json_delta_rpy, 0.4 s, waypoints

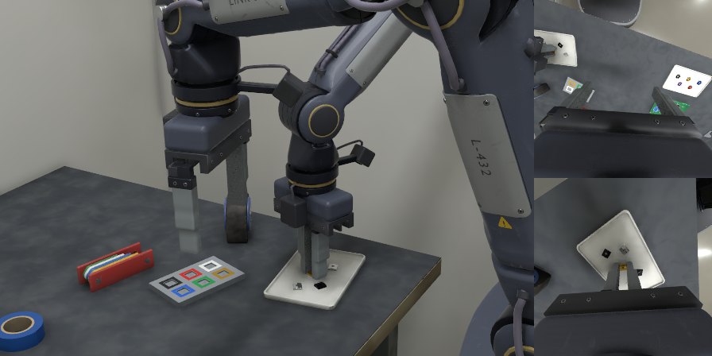R 399 -115 817, 0 1 -100, -87 50 1, 13. L 428 125 1000, 0 0 -100, 0 100 0, 110. Camera 79 836 1374, 35 -85 -39, -93 -36 -4

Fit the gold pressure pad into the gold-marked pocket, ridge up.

{"right": {"position": {"x": 7.5, "y": 2.9, "z": 12.0}, "rotation": {"roll": 0.0, "pitch": 0.0, "yaw": -2.8}, "grip": 0.08}, "left": {"position": {"x": -0.5, "y": 0.1, "z": 0.6}}}
